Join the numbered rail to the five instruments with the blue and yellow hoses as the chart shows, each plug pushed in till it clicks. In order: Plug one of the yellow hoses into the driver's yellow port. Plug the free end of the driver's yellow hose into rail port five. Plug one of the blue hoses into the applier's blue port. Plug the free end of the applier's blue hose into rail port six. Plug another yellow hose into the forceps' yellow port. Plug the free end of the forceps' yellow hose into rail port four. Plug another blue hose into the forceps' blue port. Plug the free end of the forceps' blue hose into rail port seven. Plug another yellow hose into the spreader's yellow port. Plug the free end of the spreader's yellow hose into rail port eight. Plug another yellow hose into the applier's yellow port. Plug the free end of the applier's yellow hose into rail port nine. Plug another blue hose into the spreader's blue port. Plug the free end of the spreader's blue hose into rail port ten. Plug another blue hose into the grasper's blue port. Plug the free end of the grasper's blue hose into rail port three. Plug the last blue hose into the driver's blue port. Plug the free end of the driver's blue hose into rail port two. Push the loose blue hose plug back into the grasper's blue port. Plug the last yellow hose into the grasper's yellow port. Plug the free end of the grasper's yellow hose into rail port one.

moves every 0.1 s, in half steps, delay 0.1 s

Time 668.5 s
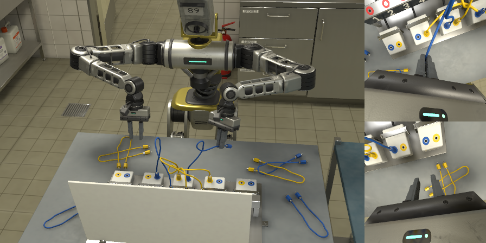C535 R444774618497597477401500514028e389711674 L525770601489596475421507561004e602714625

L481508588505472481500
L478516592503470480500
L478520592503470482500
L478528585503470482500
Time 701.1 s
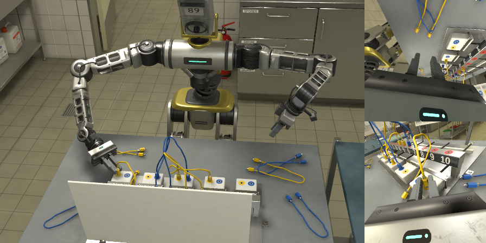C535 R427793592564528428425500434015e384735689 L575762605455588516467500406028e633722659

R500520500
R499524502
R499528502
R499532502
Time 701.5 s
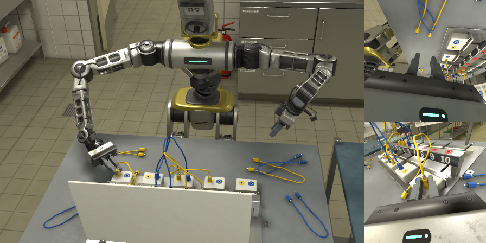C535 R427795592564527428425500434015e384736688 L575762605455588515467500406028e633722659

R499530502
R499532502
R498538501
R499502498502500501500
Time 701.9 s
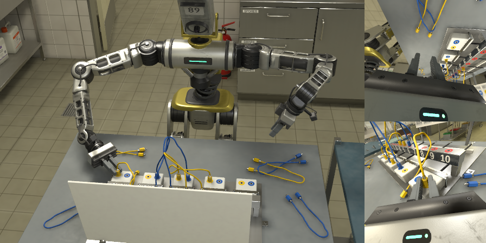C535 R427795592564525428425500433015e384737688 L575762605455588515467500406028e633722659

hold
hold
hold
hold
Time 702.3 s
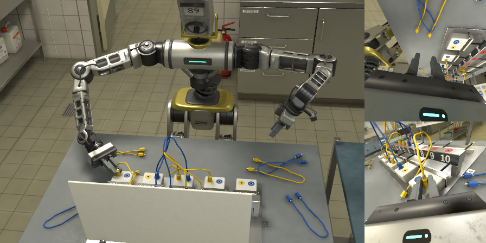C535 R427795592565525428426500433015e384737688 L575762605455588516467500406028e633722659

hold
R499506498
R499510498
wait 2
R499508498
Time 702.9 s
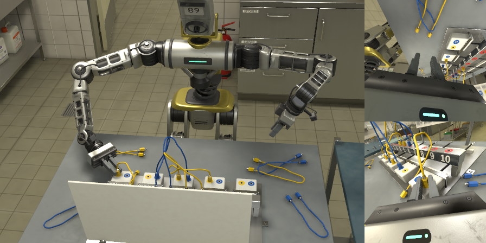C535 R427795592565525428426500433015e384737688 L575762605455588515467500406028e633722659

R499506498501502502513
hold
R501502498500500500500
hold
R499498502
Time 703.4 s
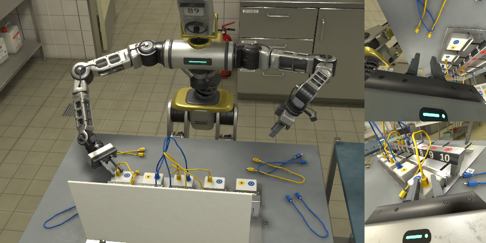C535 R427796592564525428425500433028e384737688 L575762605455588516467500406028e633722659

R492498508
R485492519
R478480529
R475466539502500501500
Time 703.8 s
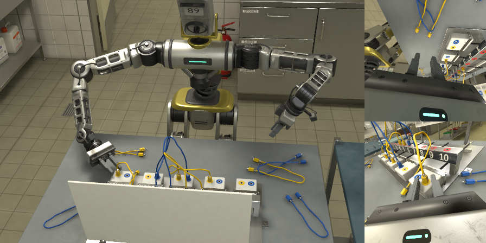C535 R424794595564525428425500434028e383736690 L575762605455588516467500406028e633722659

R480456546510500501500
R489454551518502503500
R496466547528504503500
R502478542534504505500
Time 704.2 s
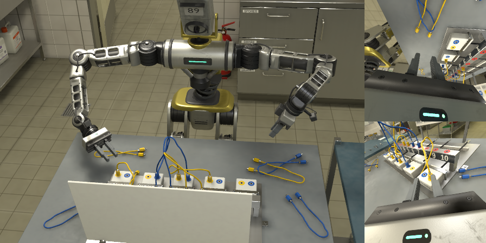C535 R421785605563533430424505435028e381729703 L575762605455588516467500406028e633722659

R504484540536504505500
R505492536538506506500
R506498534542508507500
R507500531544510507500
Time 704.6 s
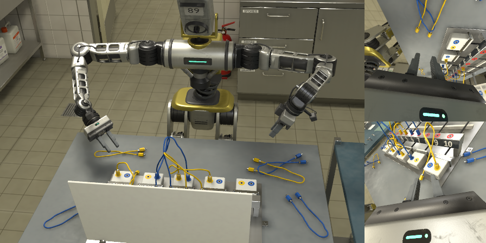C535 R422782615558557441421521443028e381725714 L575762605455588516467500406028e633722659

R511506521547514510500
R518512509552518514500
R525516492556522516500
R529520476555526518500e503482391 Le498500499
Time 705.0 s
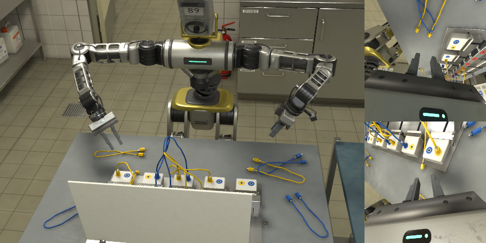C535 R426784617545581462412531464028e381725706 L575762605455588516467500406028e633722659

R533522467554530522500e517474370
R536522466555530527500e533468358
R535520468552532530500e549474360 Le500498500
R537516468548532531500e564480366
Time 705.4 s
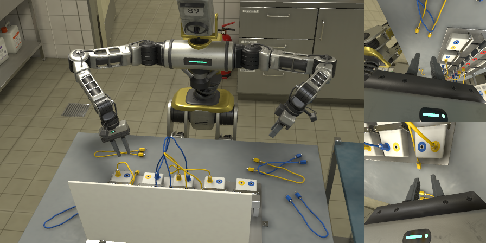C535 R433789610521597491402521497028e387719676 L575762605455588516467500406028e633722659

R537520470540528529500e572486380
R535520470533522525500
R527520476521514516500
R520522485510508509500
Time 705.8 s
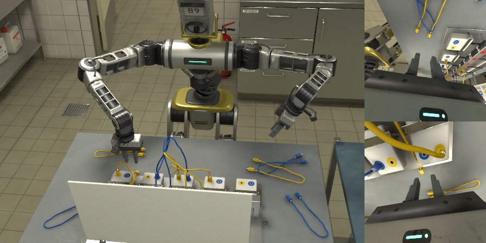C535 R441793603504599515401501517028e402717654 L575762605455588516467500406028e633722659

R510522494
R504520499502502501500
R502514501
R502508501
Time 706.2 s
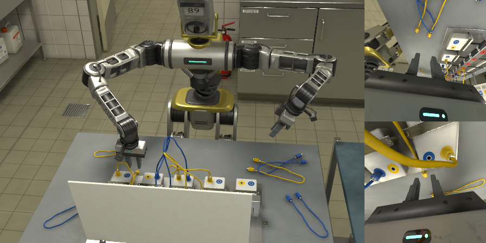C535 R442797603503599517402499519028e405719651 L575762605455588516467500406028e633722659

R500504500
hold
hold
R501508502498500499500
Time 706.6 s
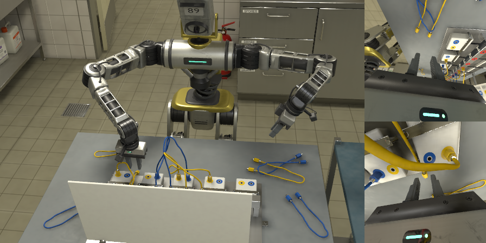C535 R442797603503599517402499519028e405720651 L575762605455588516467500406028e633722659

R501516504496500501500
R503526505494500500500
R503532505494502498500
R503534505
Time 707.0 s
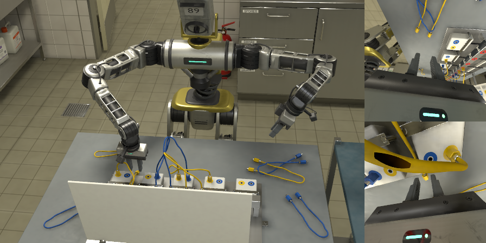C535 R443803604503599513402500519028e404722652 L575762605455588516467500406028e633722659

R501532504
R499524502
R499514502498500501472
hold
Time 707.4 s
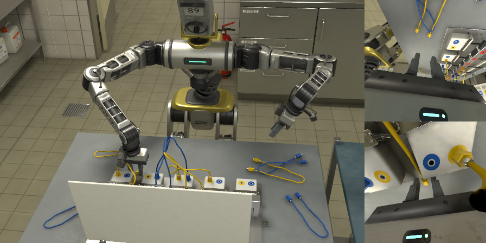C535 R443808604503599512402500520016e404724652 L575762605455588516467500406028e633722659

hold
R500502500
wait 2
R500496500
R500484500
R502460499496500499500
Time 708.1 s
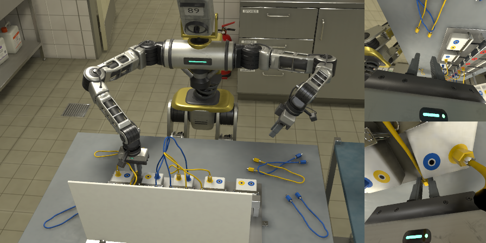C535 R443807604502599512402500520015e404723652 L575762605455588516467500406028e633722659

R502436499488498499500
R503412497479496501500
R505394495471494501500e471444542
R506384493465492499500e471444548
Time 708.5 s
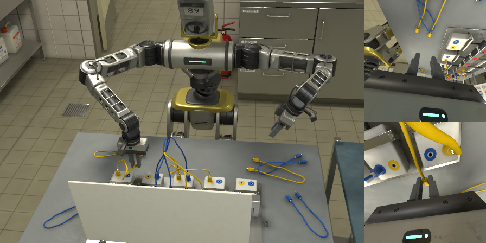C535 R444791604502600500402502518015e398714659 L575762605455588516467500406028e633722659

R508382492463492499500
R511382482463492501500
R514384469462492503500
R519390451462492503500
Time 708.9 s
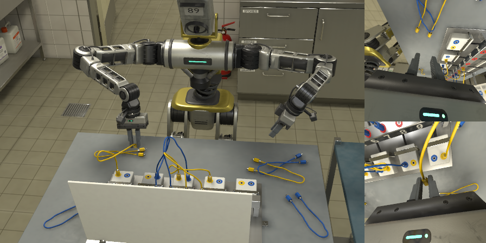C535 R445768602503597475401506511015e394707667 L575762605455588516467500406028e633722659

R522398438460492502500e513466499
R521414421460494504500
R518434407460494504500
R513460394460494504500
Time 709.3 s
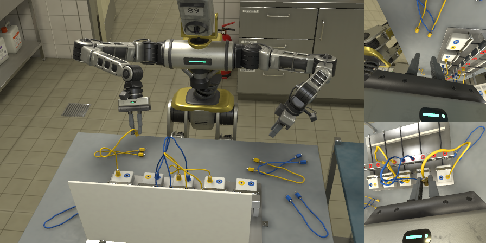C535 R450744585503583444400505503015e397700665 L575762605455588516467500406028e633722659

R508484390462494505500
R506518404466494506500
R504548427472496505500e511532472
R501580455481498503500e506538479
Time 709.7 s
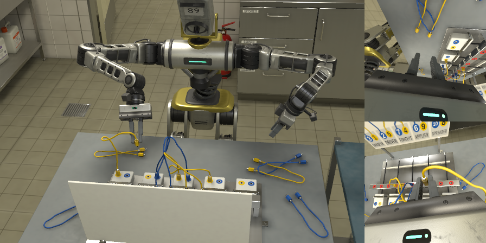C535 R452743564503566425400501498015e402704657 L575762605455588516467500406028e633722659

R501604480489498501500
R499616496
R500612500498500499500
R499594502e505548489
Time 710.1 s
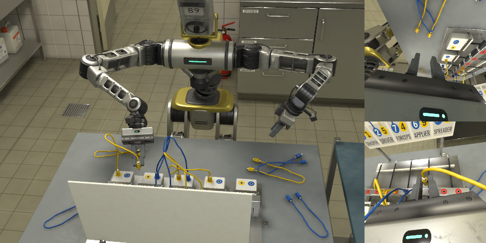C535 R452765559503560420400500497015e402717654 L575762605455588516467500406028e633722659

R499572502
R499548502
R502528501
R502516501
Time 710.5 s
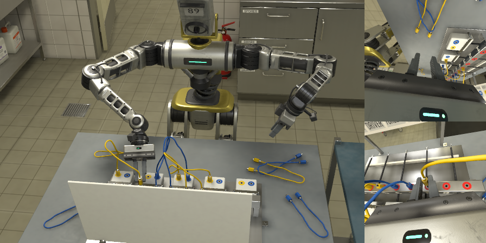C535 R452780559503560420400500497015e403723653 L575762605455588516467500406028e633722659

R500508500
R500504500
hold
hold
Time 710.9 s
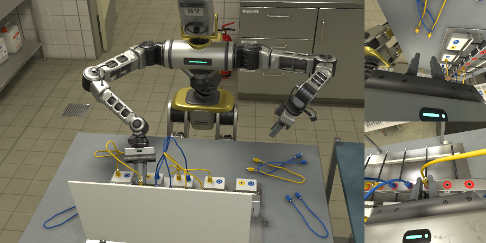C535 R452781559503560420400500497015e403724652 L575762605455588516467500406028e633722659

hold
hold
R498504499498500501500
R498506499496498501500
R498510501
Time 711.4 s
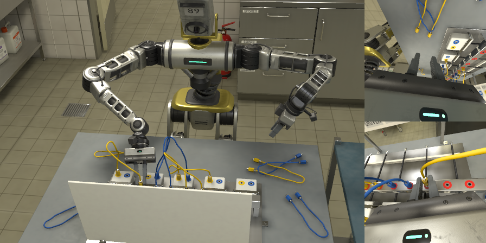C535 R452782559503558419400500496015e403725653 L575762605455588516467500406028e633722659

R499510502
R500510500
R500510500
R499514502
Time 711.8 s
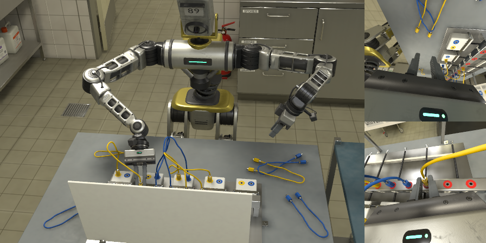C535 R452784559503558418400500496015e403727653 L575762605455588516467500406028e633722659

R499516502
R499520502
R499522502
R499524504
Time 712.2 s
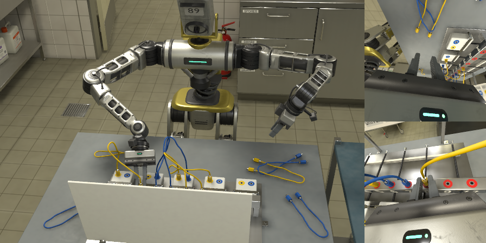C535 R452784559503557418400500496015e403728653 L575762605455588515467500406028e633722659

R499528504
R499532504
R499536504
R499532504e505504495
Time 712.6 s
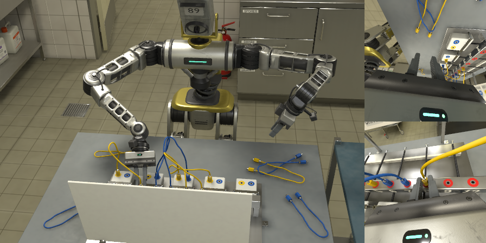C535 R452786559503556417400500496015e403729653 L575762605455588515467500406028e633722659

R499536504e508506494
R499540504e508510494
R499504498500500500500
hold
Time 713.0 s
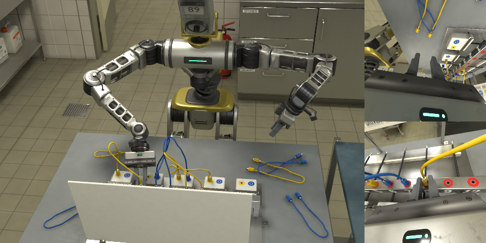C535 R452786559503554416400500496015e403730653 L575762605455588516467500406028e634722659

hold
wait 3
R499508498
R499510498
R499512498
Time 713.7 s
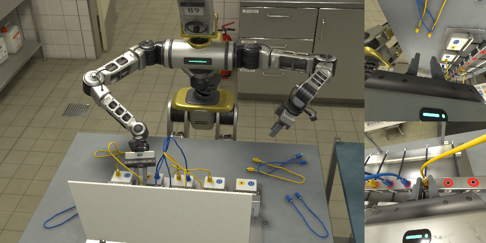C535 R452786559503554416400500496015e403730653 L575762605455588515467500406028e633722659

hold
hold
R499508498
R499504498502500501513
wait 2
